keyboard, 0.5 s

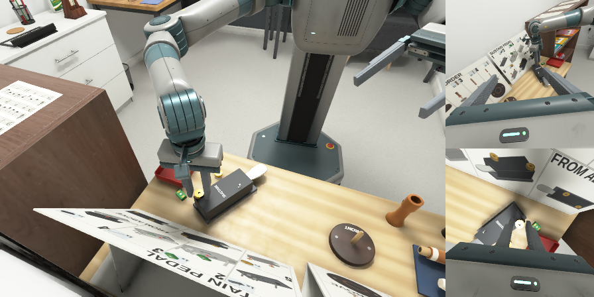R -78 519 334, 1 100 0, -99 1 16, 33. L 307 266 384, -82 39 -42, -41 11 90, 128. Base. Camera 590, -2 73 68, 100 3 0

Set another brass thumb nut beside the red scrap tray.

R> e59
